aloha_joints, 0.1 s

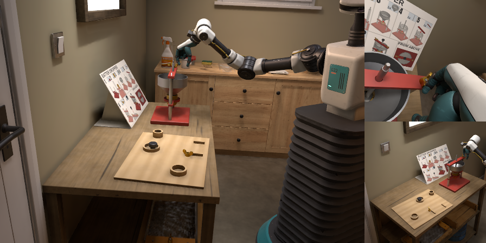R joints 49 62 79 26 -100 37, 444 -690 287, 0 0 -100, 49 -87 0, 25, tips 15 17 125, 16 71 125, 6 43 74, -10 40 66, -21 39 60. Torso joints 260. Base. Camera 1234 799 595, -44 -82 -36, -89 46 5
[0.857, 1.080, 1.386, 0.459, -1.739, 0.650, 0.26, 0.015, 0.017, 0.125, 0.016, 0.071, 0.125, 0.006, 0.043, 0.074, -0.010, 0.040, 0.066, -0.021, 0.039, 0.060, 0.260, 0.000, 0.000, 0.000]

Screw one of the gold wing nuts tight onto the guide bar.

[0.858, 1.109, 1.452, 0.538, -1.769, 0.618, 0.20, 0.015, 0.022, 0.125, 0.015, 0.070, 0.126, 0.006, 0.044, 0.073, -0.010, 0.040, 0.065, -0.021, 0.039, 0.060, 0.260, 0.000, 0.000, 0.001]
